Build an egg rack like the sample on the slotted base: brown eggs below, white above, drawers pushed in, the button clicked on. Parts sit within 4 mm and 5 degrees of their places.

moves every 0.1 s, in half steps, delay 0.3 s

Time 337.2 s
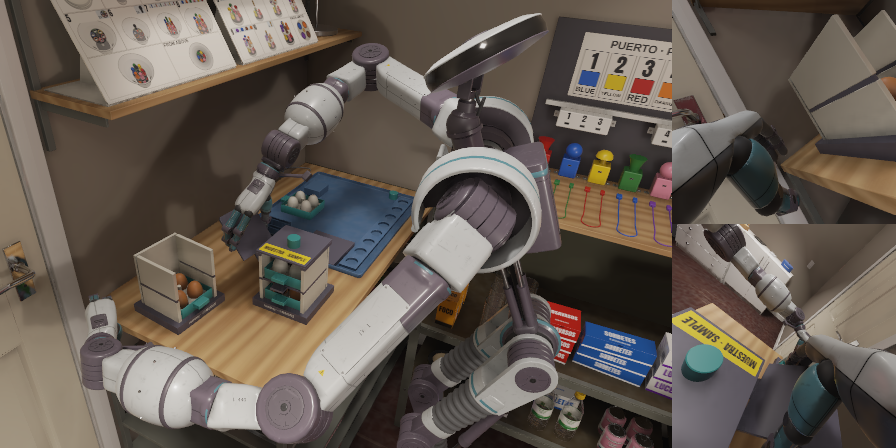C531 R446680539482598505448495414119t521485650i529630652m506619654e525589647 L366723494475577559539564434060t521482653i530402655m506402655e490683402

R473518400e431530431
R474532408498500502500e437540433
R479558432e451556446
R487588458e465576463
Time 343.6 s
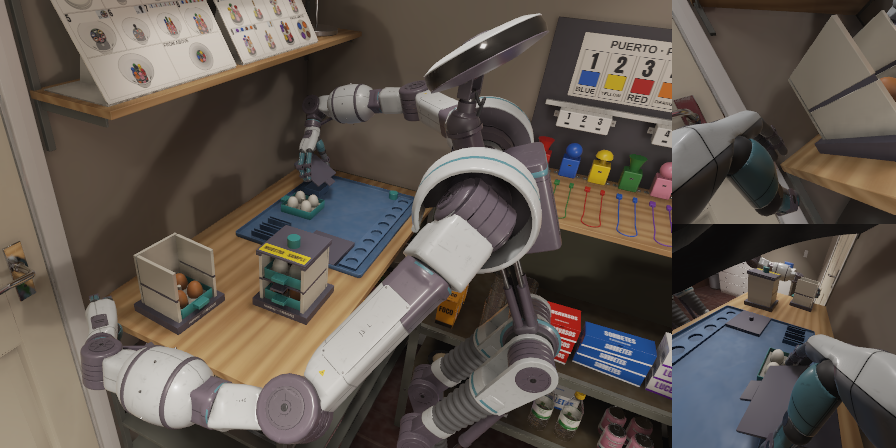C531 R492702701527595486450501413119t522486650i529630652m506619654e571622672 L366723494475577559539564434060t522482653i530402655m506402655e490683402

R498520502
hold
hold
R500500500502500500500
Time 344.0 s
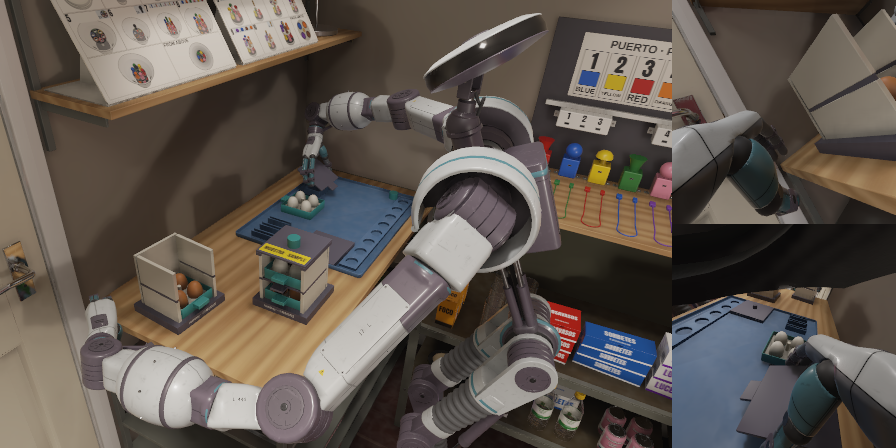C531 R493712707527595486450502413119t522486650i529630652m506619654e565627669 L366723495475577559539564434060t521482653i530402655m506402655e490683402

R500500500
Rt498503501i501500500m500495501
R498500498
R501510496t498504501i500499501
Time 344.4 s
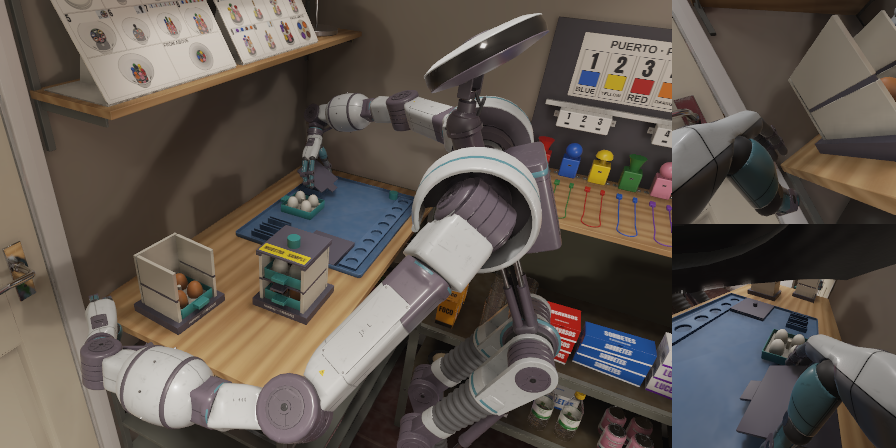C531 R493712707527595487450503413119t522486650i529630652m506619654e565627669 L366723494475577559539564434060t521482653i530402655m506402655e490683403

R501520494
R501522496
R500518498
R500516498
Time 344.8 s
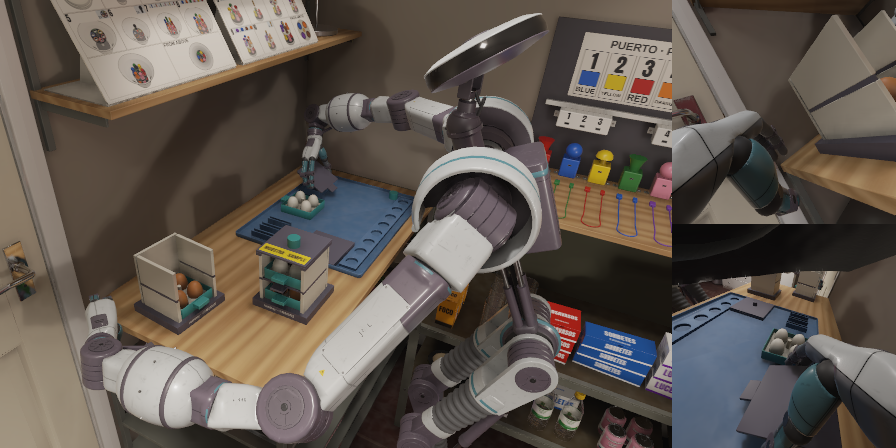C531 R493713706527595487450503413119t521486650i530631652m505619655e566628669 L366723494475577559539564434060t521482653i530402655m506402655e490683403

R500514498
R500514500
R500516502
R500516500
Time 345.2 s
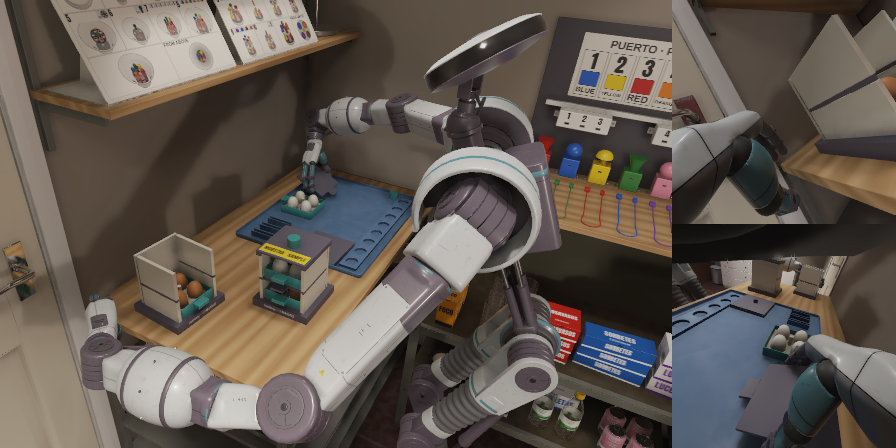C531 R493717706527595487450502413119t521486651i530631652m505619655e565630669 L366723494475577559539564434060t521482653i530402655m506402655e490683402

R500514500
R500508500
R500504500
hold
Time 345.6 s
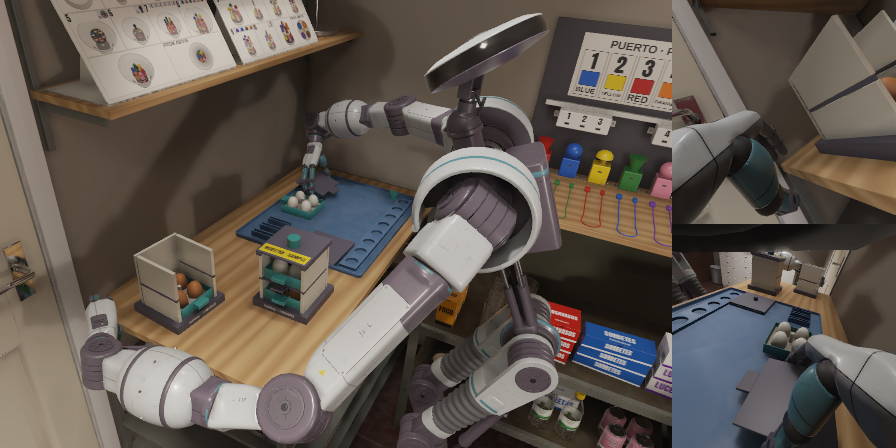C531 R493720706527595487450502413119t521486651i530632652m505619655e563632668 L366723494475577559539564434060t521482653i530402655m506402655e490683402

hold
R500502500t499502500i500498500m501497500
Rt500499500i500499500m500499500
Ri500501500m500501500
hold
Rt500500499i500502499m500501500
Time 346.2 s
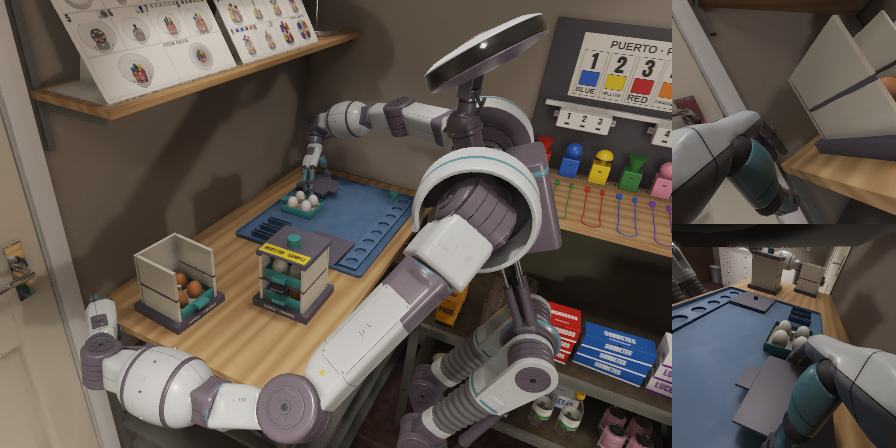C531 R493721706527595487450502413119t521486650i530632652m506620655e563632668 L366723494475577559539564434060t521482653i530402655m506402655e490683402

Rt500499499i500501499m500501500
Rt500494496i500506496m500506500
Rt500491495i500509495m500515498
Rt498493496i500507496m500516495
